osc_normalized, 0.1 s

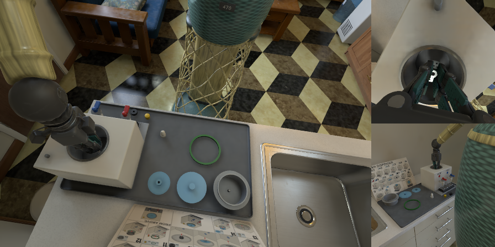R 791 -305 181, 0 0 -100, -90 -44 0, 11. Base. Camera 919 -3 708, -46 -6 -88, -24 97 6

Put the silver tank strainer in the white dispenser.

[0.001, -0.002, -0.021, 0.000, 0.000, 0.000, 1.00, 0.000, 0.000, 0.000]
